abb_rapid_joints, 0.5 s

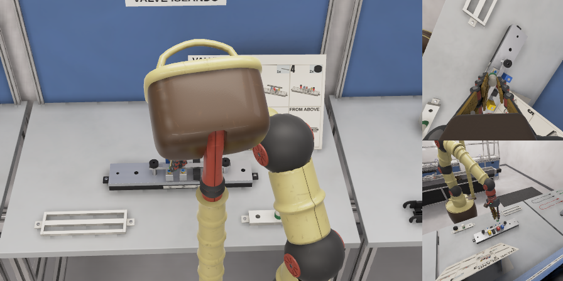R joints -26 -7 31 100 -2 40 -91, 526 236 141, 26 10 -96, 84 47 28, 21. Torso joints 124. Base. Camera -616 262 1386, 69 -8 -72, -10 -99 1
MoveAbsJ [-26.1,-7.0,30.8,100.1,-2.2,39.5,-91.1], vmax, fine, tool0;
g_MoveTo 20.6;
Set_torso [124.0];
Set_base [0.0,0.0,0.0];

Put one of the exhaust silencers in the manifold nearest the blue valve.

MoveAbsJ [-31.5,15.0,23.0,77.8,-0.2,60.2,-152.6], vmax, fine, tool0;
g_MoveTo 14.3;
Set_base [0.1,0.1,0.0];
